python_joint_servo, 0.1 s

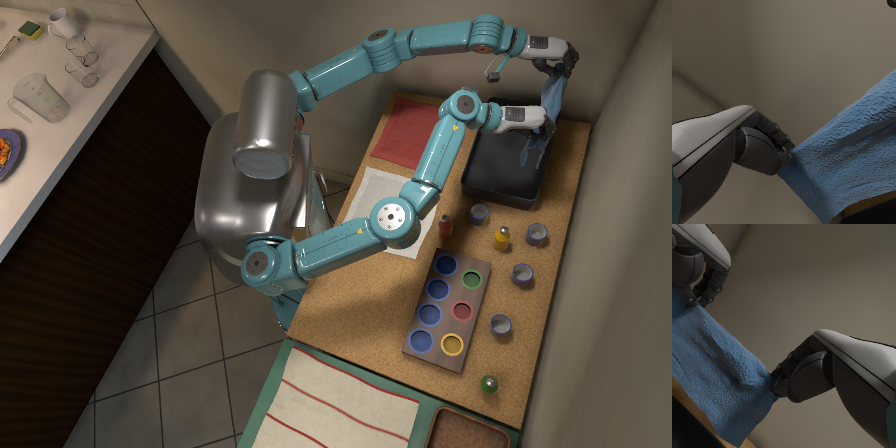R joints 112 -7 -83 55 33 -77 79, 720 57 1092, 48 1 -88, 86 -19 47, 0, tips 15 36 124, 22 52 126, 6 51 124. L joints 103 29 -66 60 51 -51 21, 797 232 1092, 48 2 -88, -87 19 -47, 0, tips 17 -43 123, 22 -59 127, 4 -56 125. Torso joints 213. Base. Camera 440 -572 1984, -19 44 -88, 98 2 -21
right.servo_j([1.950, -0.130, -1.447, 0.963, 0.579, -1.340, 1.372])
right.gripper.move(0.000)
right.move_thumb(0.015, 0.036, 0.124)
right.move_index(0.022, 0.052, 0.126)
right.move_middle(0.006, 0.051, 0.124)
left.servo_j([1.790, 0.504, -1.150, 1.042, 0.889, -0.887, 0.360])
left.gripper.move(0.000)
left.move_thumb(0.017, -0.043, 0.123)
left.move_index(0.022, -0.059, 0.127)
left.move_middle(0.004, -0.056, 0.125)
torso.move(0.213)
base.move(0.000, 0.000, 0.000)

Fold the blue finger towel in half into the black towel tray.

right.servo_j([1.949, -0.130, -1.447, 0.965, 0.578, -1.340, 1.371])
right.move_thumb(0.020, 0.074, 0.105)
right.move_index(0.018, 0.023, 0.111)
right.move_middle(0.005, 0.042, 0.119)
left.servo_j([1.790, 0.504, -1.150, 1.042, 0.887, -0.887, 0.360])
left.move_thumb(0.020, -0.075, 0.106)
left.move_index(0.019, -0.032, 0.113)
left.move_middle(0.004, -0.047, 0.120)
